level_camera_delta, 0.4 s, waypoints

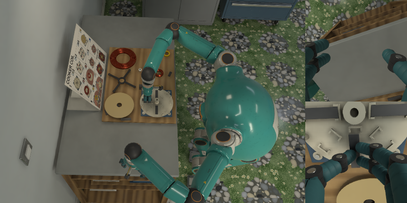R 33 1487 902, 1 100 -1, 0 -1 -100, 0, tips 0 -9 144, 12 8 145, -12 7 146. L -29 1401 455, 0 100 0, -92 0 39, 77, tips 0 48 146, 12 -46 147, -12 -46 147. Base. Camera 1552, 4 86 51, 100 -4 0

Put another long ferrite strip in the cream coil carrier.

R502510498500500500500t500504498i500498499m500496498 L500500500500501499501t500500500i500500500m500500500 B500500500
